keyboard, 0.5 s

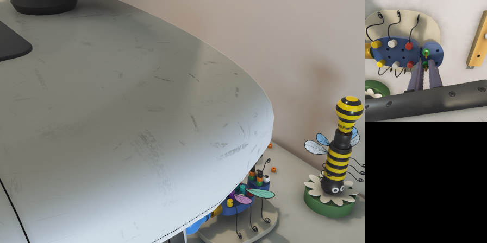R -167 630 1087, 1 100 -1, -79 2 62, 12. Base. Camera 1493, 0 51 86, 100 0 0

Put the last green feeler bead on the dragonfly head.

> f3 z15
